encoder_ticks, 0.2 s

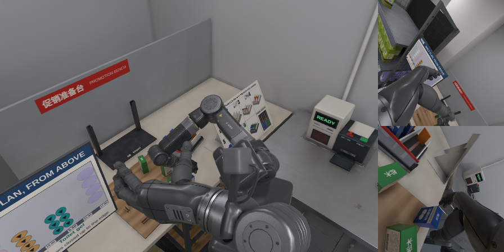R joints 102 42 -123 102 102 -105 159, 344 -291 985, -32 12 -94, -35 -94 0, 73, tips 15 2 125, 24 90 126, 6 91 126, -10 40 66, -21 39 60. L joints 25 131 68 97 -57 86 -49, 140 182 1668, 64 -75 -18, -74 -66 11, 96, tips 15 12 123, 21 -106 124, 4 -106 125, -13 -107 122, -28 -104 102. Torso joints 378. Base. Camera -58 431 1999, 35 -68 -65, -91 -41 -6
3211,2523,654,3206,3211,852,3858,73,15,2,125,24,90,126,6,91,126,-10,40,66,-21,39,60,2336,3542,2823,3151,1397,3031,1486,96,15,12,123,21,-106,124,4,-106,125,-13,-107,122,-28,-104,102,378,0,0,2048

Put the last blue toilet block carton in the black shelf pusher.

3188,2522,648,3210,3196,872,3869,73,15,3,125,24,90,126,6,91,126,-10,40,66,-22,39,59,2336,3541,2823,3151,1397,3031,1486,96,15,12,123,21,-106,124,4,-106,125,-13,-107,122,-28,-104,102,378,0,0,2048
